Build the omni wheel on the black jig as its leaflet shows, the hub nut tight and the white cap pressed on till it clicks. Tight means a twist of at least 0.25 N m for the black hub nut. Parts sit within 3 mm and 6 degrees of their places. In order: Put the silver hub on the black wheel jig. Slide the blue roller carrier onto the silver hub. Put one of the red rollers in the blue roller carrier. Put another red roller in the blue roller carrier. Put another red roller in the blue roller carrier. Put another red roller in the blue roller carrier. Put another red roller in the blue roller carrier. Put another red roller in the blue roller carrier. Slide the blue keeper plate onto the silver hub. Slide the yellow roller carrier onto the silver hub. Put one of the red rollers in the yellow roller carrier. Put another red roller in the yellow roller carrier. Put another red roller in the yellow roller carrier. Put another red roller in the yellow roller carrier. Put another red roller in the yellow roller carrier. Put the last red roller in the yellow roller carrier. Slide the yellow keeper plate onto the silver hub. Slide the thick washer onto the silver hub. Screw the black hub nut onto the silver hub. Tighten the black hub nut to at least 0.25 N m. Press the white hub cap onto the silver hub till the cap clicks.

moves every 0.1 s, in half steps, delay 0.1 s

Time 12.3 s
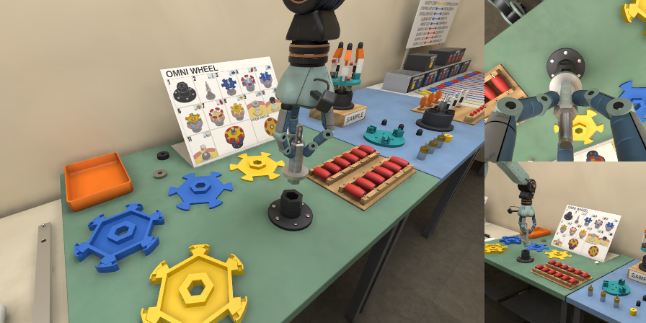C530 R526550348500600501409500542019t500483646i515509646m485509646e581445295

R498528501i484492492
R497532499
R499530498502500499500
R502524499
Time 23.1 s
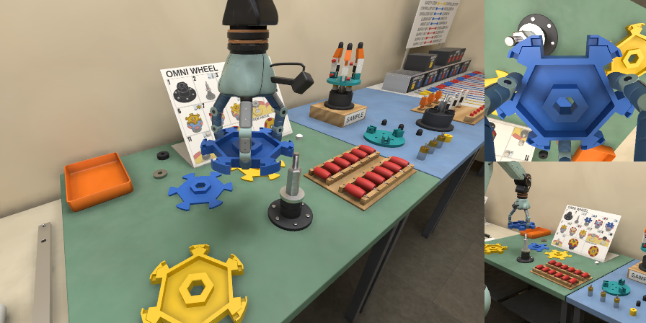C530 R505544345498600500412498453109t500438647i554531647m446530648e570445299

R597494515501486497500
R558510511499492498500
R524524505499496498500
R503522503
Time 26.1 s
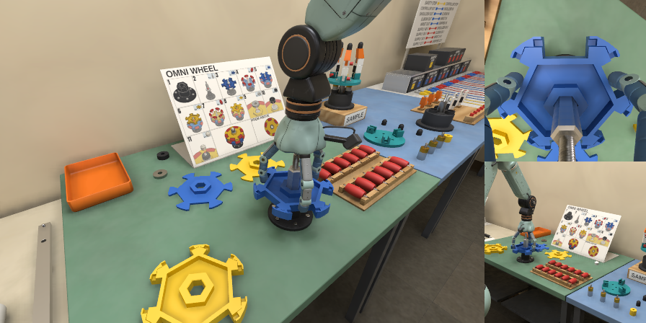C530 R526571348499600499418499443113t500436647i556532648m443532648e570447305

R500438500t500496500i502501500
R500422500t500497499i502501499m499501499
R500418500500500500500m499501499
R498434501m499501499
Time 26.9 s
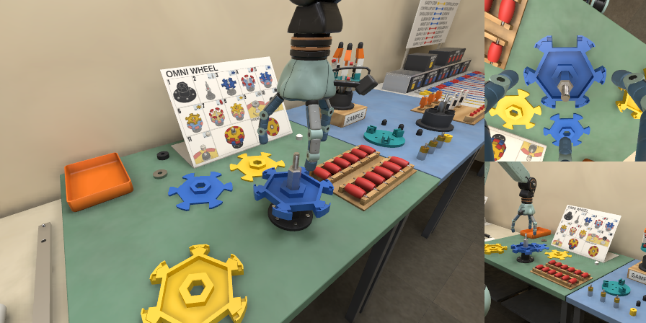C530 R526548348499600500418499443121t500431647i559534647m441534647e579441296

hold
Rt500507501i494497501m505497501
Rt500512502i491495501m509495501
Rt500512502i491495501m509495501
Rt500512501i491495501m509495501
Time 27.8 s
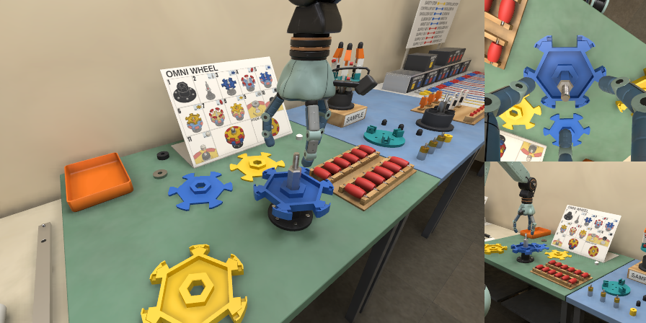C530 R526548348499600500418499443085t500453649i545526648m455526649e579441296

Rt500506498i494497500m506496500
Ri495497501m506496501
Rt500503499i495497501m506497501
Ri495497500m506497500
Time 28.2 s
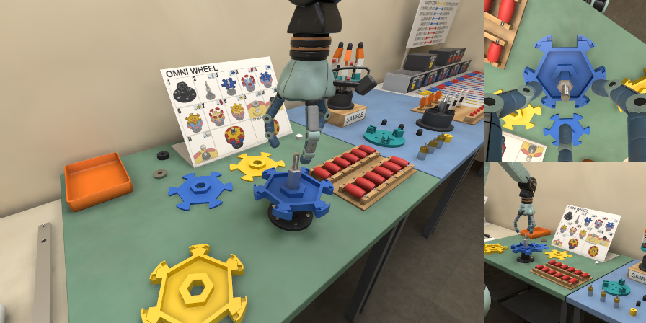C530 R526548348499600500418499443068t500461647i538522648m463521649e579441296

R500496500i494496500m507496500
R503484503i494496500m507496500
R511472511i494497500m506496500
R534476531499500503500i494497500m506496499
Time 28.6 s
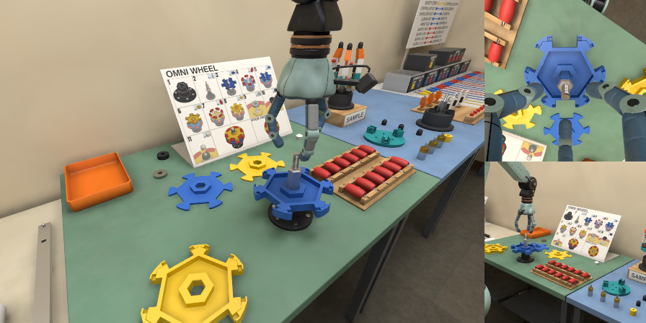C530 R526547348499600500418499443056t500462647i531518649m470517649e580441295

R559488554497500503500i494497500m507496499
R578496570497500503500i494496499m507496499
R588500579497500503500i494496499m506496499
R589504580498500505500i494496499m506496499
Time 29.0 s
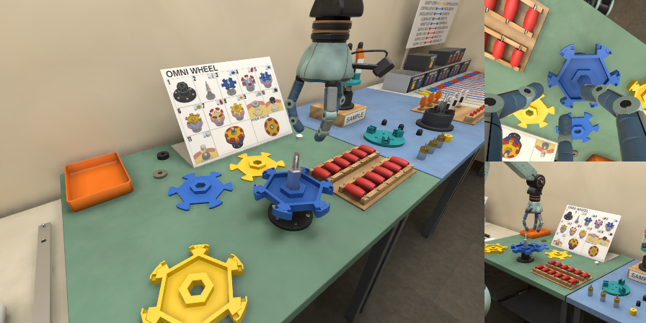C530 R537543359497600498418496443045t500462647i524514649m478513648e583440296

R590504582498500505500i494497499m505497499
R590502582497498503500i494497499
R589502580497498503500i496498499
R589504580499500503500
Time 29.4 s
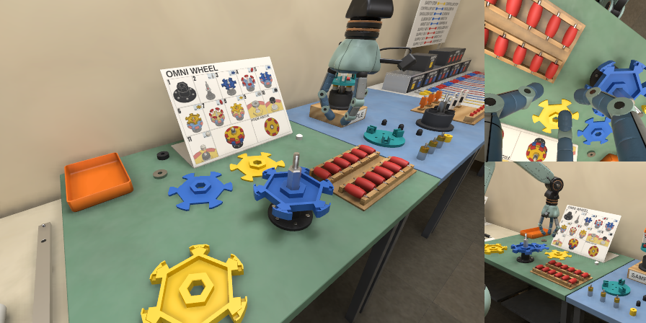C530 R557543376493600495419491443035t500462647i517510647m484509647e584443305

R590504582499500503500
R589502580497500503500
R589504580497500503500
R589510580497500503500
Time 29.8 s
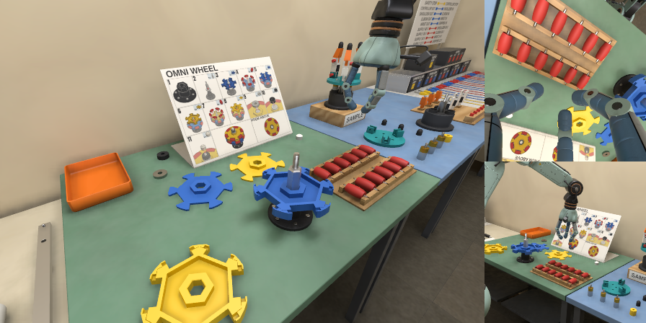C530 R576544393489599492419487443033t500462647i515509647m485509647e588448318

R585524578499500503500
R569554565499500503500
R551580546
R528592525501500502500
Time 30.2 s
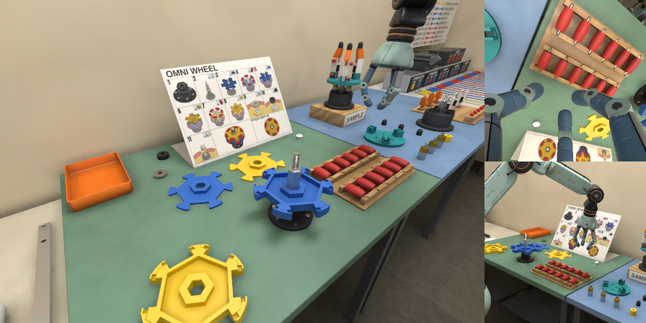C530 R594550410487599490420483443033t500462647i515509647m485509647e595459335

R510590509
R501570502
R497546499
R499522498
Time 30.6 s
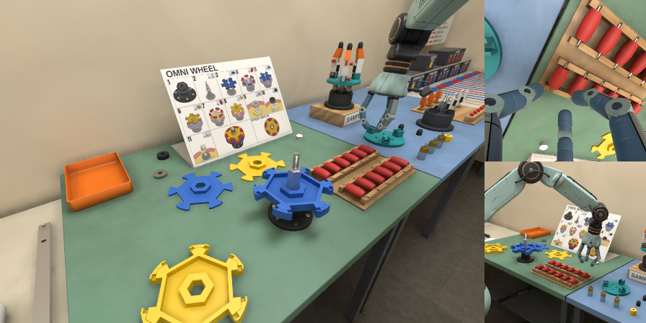C530 R598568413485598489420482443033t500462647i515509647m485509647e597467343

hold
hold
hold
R495518498
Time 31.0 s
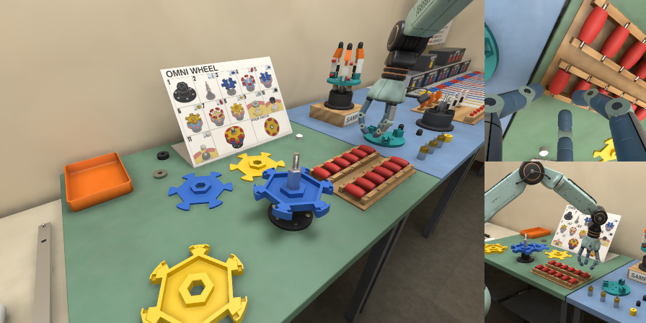C530 R598571413486598490420482443033t500462647i515509647m485509647e597467344

R492538497
R490550496499498498500
R491552495
R493544494
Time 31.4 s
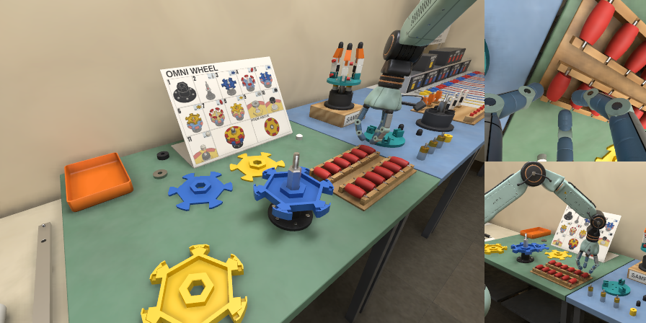C530 R596577413486598490420483442033t500462647i515509647m485509647e597470346

R494532496
R497516499
R500506500
R500500500
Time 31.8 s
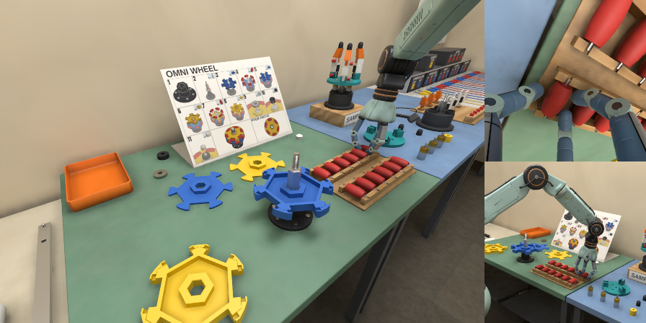C530 R595585412486599489420483442033t500462647i515509647m485509647e596473348

hold
Rt500503500i498499500m502499500
Rt500502501
Rt500502501
Rt500502501i498499500m502499500
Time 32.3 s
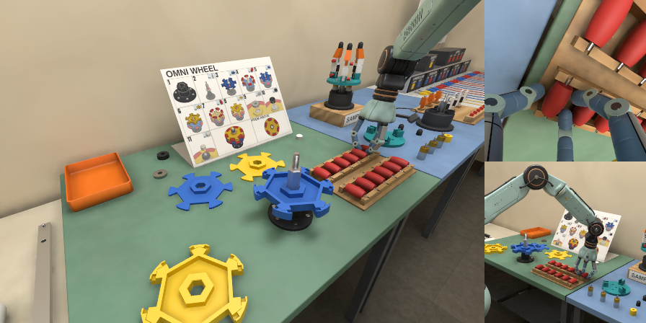C530 R595585412487599490420483442029t500464647i514508647m486508647e596473348

Rt500503500
Rt500503500i498499500m502499500
Rt500503500i498499500m502499500
Rt500503500i498499500
Rt500503501
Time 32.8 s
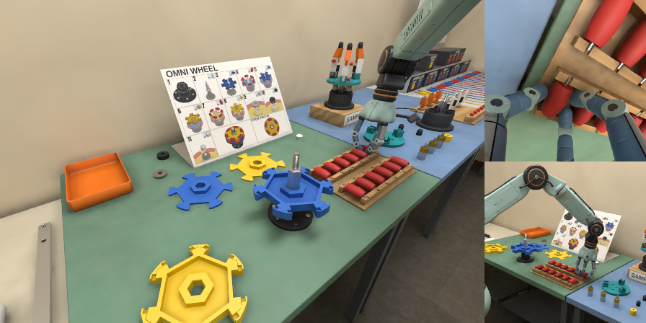C530 R595585412487599490420483442024t500468648i512507647m488507647e596473348

Rt500503500m502499499
Rt500504500i497498499m503498499
Rt500506499i497497499m504497498
Rt500507498i497497498m503497498
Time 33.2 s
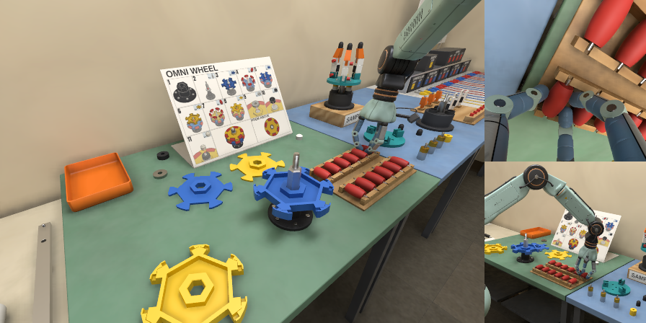C530 R595585412487599490420483442022t500469649i511507647m489507647e596473348

R500498500t500507498i498497498
R500482500t500507498i498496498m502496498
R499462498
R493438492503498501500t500507498
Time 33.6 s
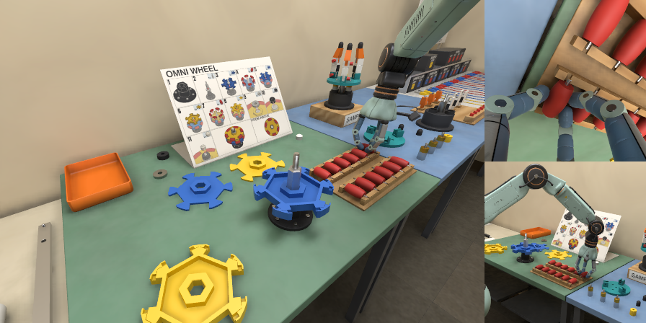C530 R595582412487599490420483442021t500470648i511507647m490506647e596472347

R482428477506492500500
R457446446513482499500
R433472415518472497500
R420484399520466496500
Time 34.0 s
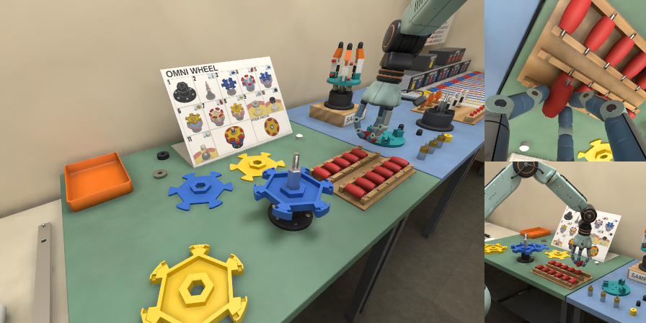C530 R588570404487599496426488434021t500470648i511506647m490506647e593461337

R422486398520466496500
R421486396520466496500
R422486398521466494500
R419486397520466492500
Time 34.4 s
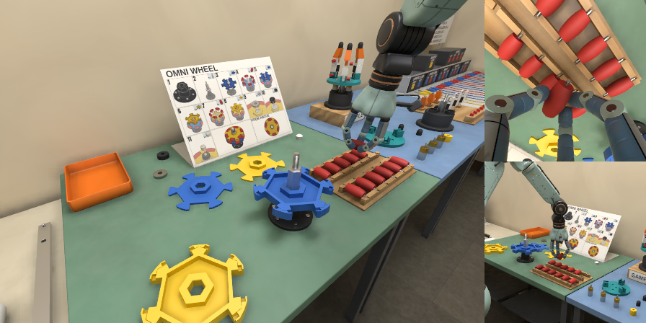C530 R571567382491599509445502416021t500470648i511506647m490506647e586447316

R419486397520466490500
R419488397520466490500
R421488401518468491500
R423488402517468489500
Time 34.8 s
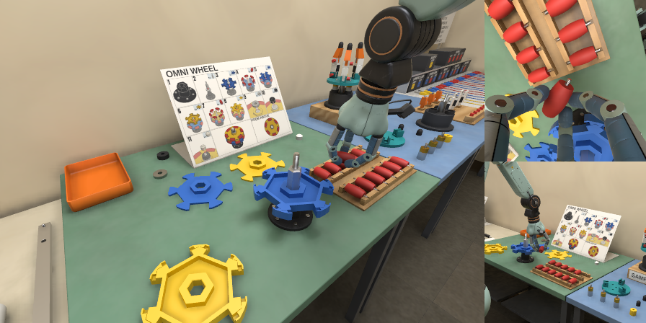C530 R554564360494597523469521407021t500470648i511506647m490506647e585440295

R421488401516468487500
R421488401518468486500
R422492404518470486500
R430502414516472487500
